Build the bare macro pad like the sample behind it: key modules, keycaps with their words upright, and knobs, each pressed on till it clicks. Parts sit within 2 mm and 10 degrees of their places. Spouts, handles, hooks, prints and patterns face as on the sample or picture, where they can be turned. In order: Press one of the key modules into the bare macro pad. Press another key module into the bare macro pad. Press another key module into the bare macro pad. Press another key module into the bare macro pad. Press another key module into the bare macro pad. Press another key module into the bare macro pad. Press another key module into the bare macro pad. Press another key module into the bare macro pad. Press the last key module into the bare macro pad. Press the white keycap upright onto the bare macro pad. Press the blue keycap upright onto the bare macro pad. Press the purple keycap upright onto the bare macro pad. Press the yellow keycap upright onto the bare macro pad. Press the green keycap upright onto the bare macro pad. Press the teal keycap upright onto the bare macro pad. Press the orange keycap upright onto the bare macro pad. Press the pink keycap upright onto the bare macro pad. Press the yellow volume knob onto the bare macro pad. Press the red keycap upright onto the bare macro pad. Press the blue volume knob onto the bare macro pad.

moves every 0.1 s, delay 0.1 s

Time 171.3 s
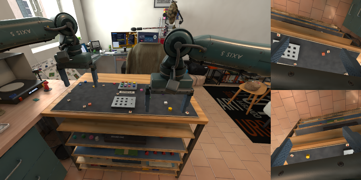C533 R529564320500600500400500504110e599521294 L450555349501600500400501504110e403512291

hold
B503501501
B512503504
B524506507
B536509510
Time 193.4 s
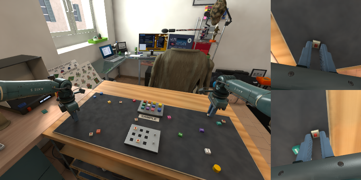C533 R615616367500600500522500598018e604549294 L421615359500600500572500431019e398533294

hold
L500500500
hold
hold
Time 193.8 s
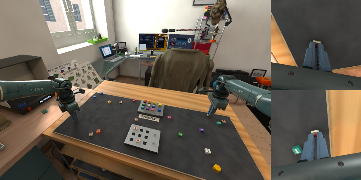C533 R615616367500600500522500598005e604549294 L421616359500600500572500431006e398533294

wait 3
R500499500 L500499500
R499492500 L500494500
R496484499 L500488500
R484475495 L500480500
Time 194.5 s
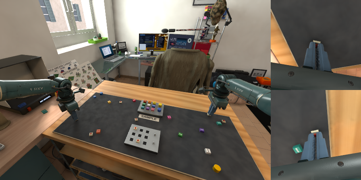C533 R614614367500600500522500598005e604549293 L421614359500600500572500431006e397533293

R470471490 L500476500
R460474486500501500500 L500478500
R454481484 L500484500
R450486483500501501500 L500491500
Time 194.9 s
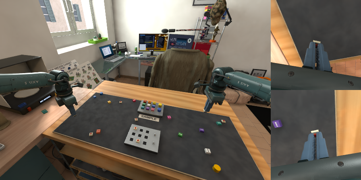C533 R598602362501600500523500597005e612541288 L421604359500600500572500431006e396529292

R447489483500501501500
R447491482500501500500
R446494482499501500500
R445496482499502500500
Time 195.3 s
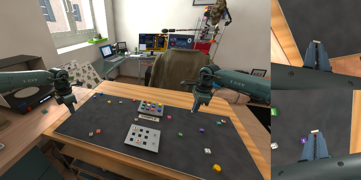C533 R576598354500600500524500597005e612539288 L421603359500600500572500431006e396529292

R445497482e486494511
R445498482500501501500
R446500482500501501500
R446503482500501500500
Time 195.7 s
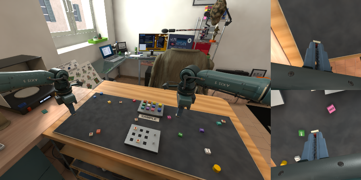C533 R555598347500600500526500596005e607538291 L421604359500600500572500431006e396529292

R446505482500501500500
R447507483
R450509483500501501500
R458513486500502500500
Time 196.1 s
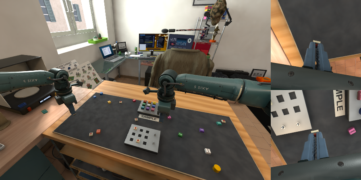C533 R532600340500600500528500596005e597539298 L421604359500600500572500431006e396529292

R467515489
R480515493
R490513497
R497508499500501501500
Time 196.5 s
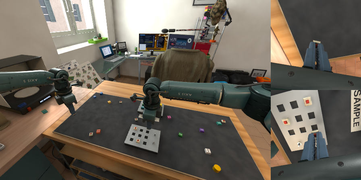C533 R520606336501600500529500596005e587542302 L421604359500600500572500431006e396529292

hold
R500500500
hold
R500501500
R501505500
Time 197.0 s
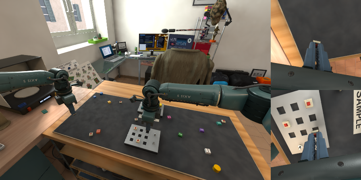C533 R520608336500600500530500595005e587543302 L421604359500600500572500431006e396529292

R501510500
R501509500
R500506500
R500504500
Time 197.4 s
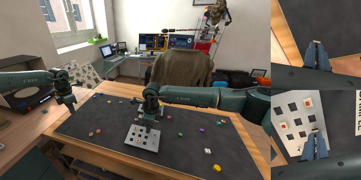C533 R520611336500600500530500595005e587544302 L421604359500600500572500431006e396529292

R500505500
R500506500
R500508500
R500510500
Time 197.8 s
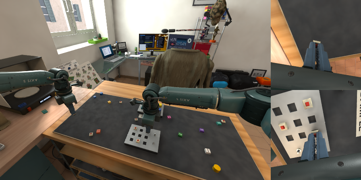C532 R520612336500600500530500595005e587545303 L421603360500600500572500431006e396529292

R500512500
R500514500
R500516499
R501515499 L500501501
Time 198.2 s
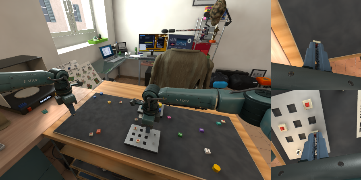C532 R520613336500600501530500595005e587546303 L421604360500600500572500431006e396529292

hold
R500509500
R500505500
R500501500
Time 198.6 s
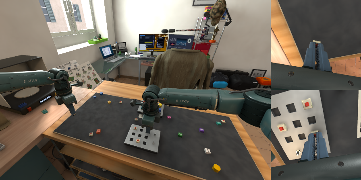C532 R520613336500600500530500595005e587546303 L421604359500600500572500431006e396529292

R500498500
hold
R500497500
hold
hold
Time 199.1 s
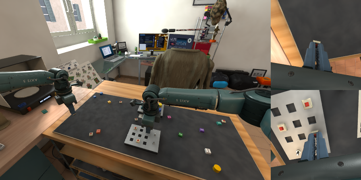C533 R520613336500600500530500595005e587546302 L421604359500600500572500431006e396529292

R500498500500500500510 L507500498500499500500
R500499500500500500508 L515500495500497500500
L527498491500495500500
R500500499 L537498488500493500500
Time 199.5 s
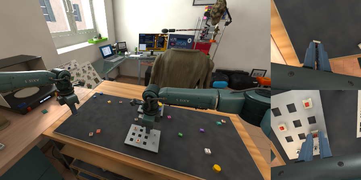C533 R520612336500600500530500595013e587545302 L425603358500600500574500433006e397528292

R500493499e501492500 L545497486500493500500
R503485498 L549496485500493500500e515488509
R515478491500498500500 L550494485500493500500
R529475482500496500500 L551494484500493500500
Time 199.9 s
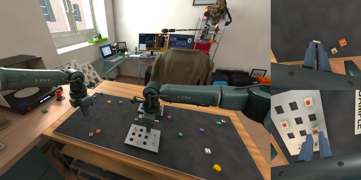C533 R521608335500600500530500596013e587543302 L444602352500600500581500441006e401525294

R538480476500495500500 L551495484500493499500
R542486474500493500505 L551495484500493499500
R545492473499492500500 L550496484500493500500
R547494472499492500500 L551496484500493500500e531489512
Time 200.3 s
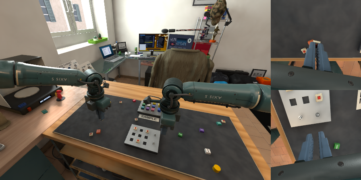C533 R540600323499600500520500598013e608538291 L469600344500600500587500451006e413520301

R548496470500493499500 L551498484500493500500
R548498470500493499500 L550500484500493500500
R548500470499492499500 L549503485500493500500
R548501470499492500500 L545507486500493500500
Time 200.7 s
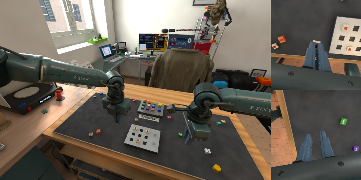C533 R557599312500600501510499599018e621538278 L487599338500600500591500459006e424518304

R548503471499493500500 L536513489500493499500
R548504470499493500500 L527517492500493499500
R548506470500492499500 L515517495500495500500
R548508471500492499500 L506514498500497500500
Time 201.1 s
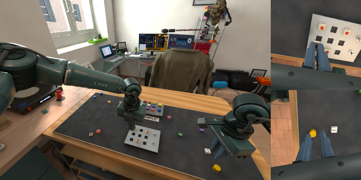C533 R580600298500600501497499600018e637541247 L502606333499600500595500469006e438521308

R546511471499492500500 L502507500
R543514473499493500500 L500502500
R536517477500493499500
R528518483500493499500
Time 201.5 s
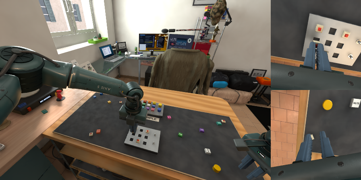C533 R597605287499600500488500599018e639542227 L502607333500600500596500470006e439522309

R517517490500494500500
R508514495499496500500e498502493
R503508499e499503499
R500502501500499499500
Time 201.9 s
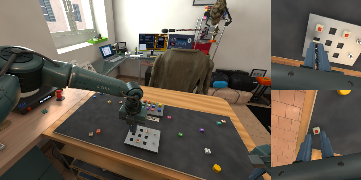C533 R603612283500600500480500598018e638542218 L502607333500600500596500470006e439522309

hold
R500500500500500500500
hold
R500501500 L500501500
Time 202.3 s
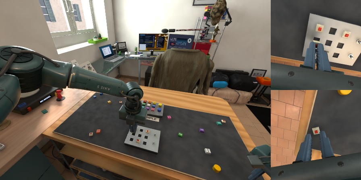C533 R603612284500600500480500598018e638543218 L502607333500600500596500470006e439522309

R500505501 L501505500
R500510501 L501508500
R500511501 L501508500
R500508500500500500482 L500505500
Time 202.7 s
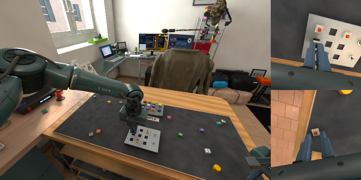C533 R603615284500600500480500598018e638543219 L503610333500600499596500470006e439523309

R500504500 L500504500
L500504500
L500506500
L500508500
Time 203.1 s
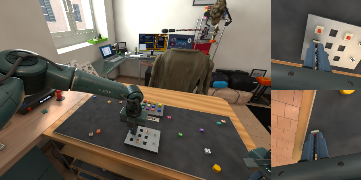C533 R603616284500600500480500598005e638543220 L503611333500600500596500470006e440524310

L500510500
R500500501 L500511499
R500495501 L500512499
R500488501 L500513499
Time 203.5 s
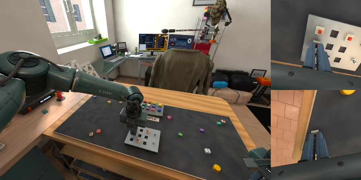C532 R603616284500600500480500598005e638543220 L503612334500600500596500471006e440525310

R500480501 L501514499
R500476501 L501513499
R500479501 L501509499
R501485501 L501505499
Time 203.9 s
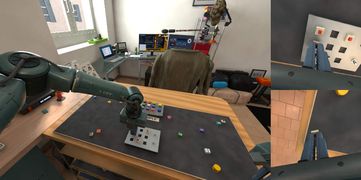C532 R603608284500600500480500598005e638543219 L503612334500600501596500471006e440525310

R501492501 L501501499
R500497501 L501499499
L501498499
hold
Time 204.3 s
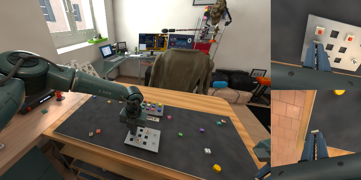C533 R603604284500600500480500598005e638542217 L502612333500600500596500470006e440524309

hold
R494500503500501500500 L501499500500501500510
R486500507500503500500 L501499500500501500508
R475499513500505500500 L500500500500500500500
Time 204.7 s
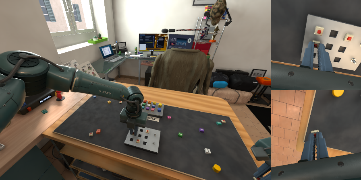C533 R601604285500600500481500598005e638542219 L503612333500600500595500470015e440525310

R466498518500506500500 L499500500
R458497521500507500500 L499494500
R455496523501507501500 L497487500
R454495524501507501500e489493559 L487478501500498500500e486484494
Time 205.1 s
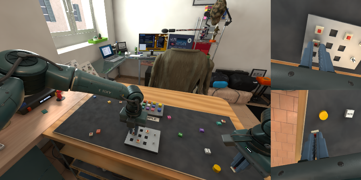C533 R584603294500600500491500600005e638542242 L502609333500600500595500470014e439523309

R453495524500507500500 L474474501500495500500e475479490
R453495524500507500500 L463479502500492500500
R453495524501507501500 L456487501500490500505
R453495524501507501500 L452493502500489500500
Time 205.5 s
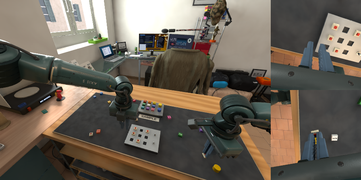C533 R566601303500600500500500600005e632539261 L491601333500600500598500478014e430517306

R453496524500507500500 L450498502500489500500
R452497524500507500500 L449503502499489500500
R453498524500507500500e461495540 L450507501499489500500
R453499524501507501500 L452511501500489501500e462515482
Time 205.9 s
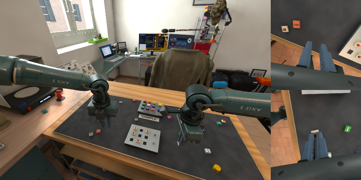C533 R546600313500600499511501599005e618538282 L469601334501600500600499495019e413516299

R454501524501507501500 L456514501500489501500e466521484
R455504523500507500500 L465518501500489500500e473523487
R458508521500507500500 L476520501500489500500
R466513517501506500500 L486518501500492501500
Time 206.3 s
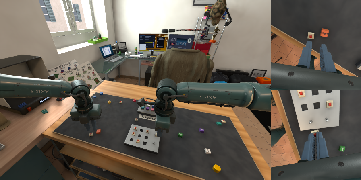C533 R525601324500600499523501597005e595538299 L452608335501600500599500513019e397525292

R476516513501506501500 L494513500500495501500
R487516508501505501500 L499507500
R494513503500504500500 L500502500500499500500
R498507500
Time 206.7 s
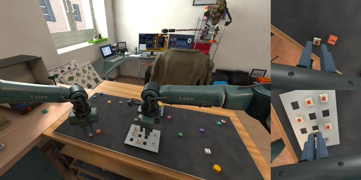C533 R518607328500600500529500596005e588541302 L450612335500600500598500518019e397527292

hold
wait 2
R501504501500499500500 L501505500
R501508501 L502509500500499500500
R501509500 L501510500
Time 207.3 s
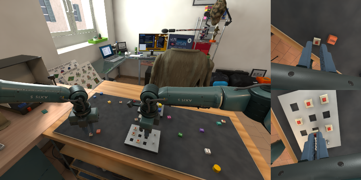C533 R517609328500600500530500595005e587542302 L450613335500600500598500518019e397527292

R501506500 L500508500500500500482
R500504500
R500504500
R500506499 L500500500
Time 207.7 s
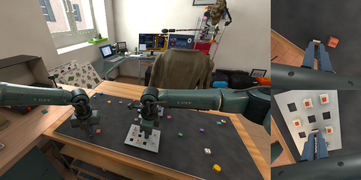C533 R518611328500600500529500596005e587544302 L450616335500600500598500518007e398529293

R500508499
R501510500
R500511500 L500499501
R500513500 L500495501
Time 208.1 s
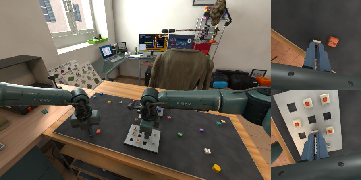C532 R518612329500600500529500596005e587545303 L450616335500600500598500518006e398529293

R500514500 L500488501
L500481500
L500477501
R501508500 L500478502
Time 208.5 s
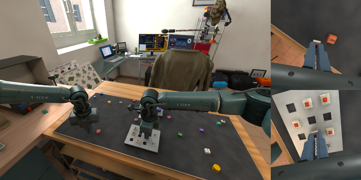C532 R517613329500600500529500596005e587545303 L450611335500600500598500518006e397527292

R501504500 L500484501
R501501500 L500492501
R500498500
R500497500
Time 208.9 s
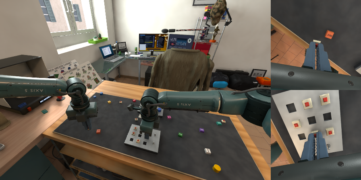C533 R518613328500600500529500596005e587545302 L450604335500600500598500518006e396524290

hold
hold
R500498500500500500510
R500499500500500500508
hold
